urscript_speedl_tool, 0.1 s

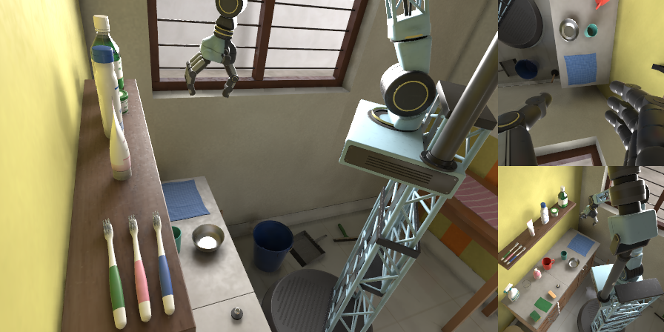R -88 392 999, -19 98 3, -94 -18 -29, 99, tips 0 -64 176, 30 58 178, 0 58 178, -30 58 178. Camera 1787, 7 57 82, 99 -13 0

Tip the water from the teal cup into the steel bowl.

speedl(in_tool([0.082, -0.054, 0.259, -0.25, 0.00, 0.87]), a=5)
rq_move(97)
set_thumb([0.000, 0.047, 0.001])
set_index([0.000, 0.000, 0.000])
set_middle([0.000, 0.000, 0.000])
set_ring([0.000, 0.000, 0.000])
